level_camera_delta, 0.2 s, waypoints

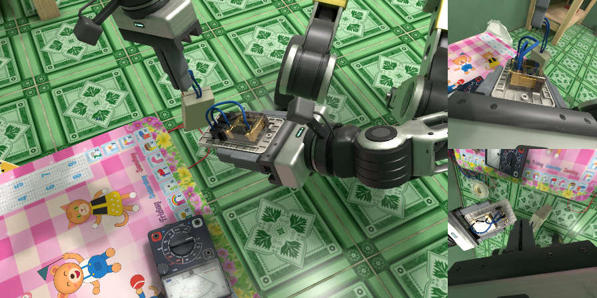R -61 466 430, 28 94 -18, -75 33 57, 3. L 24 521 370, -78 43 45, 50 2 86, 70. Camera 1022, 0 83 55, 100 0 0

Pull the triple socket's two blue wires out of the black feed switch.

R472508478508513508497 L530516484500500500490
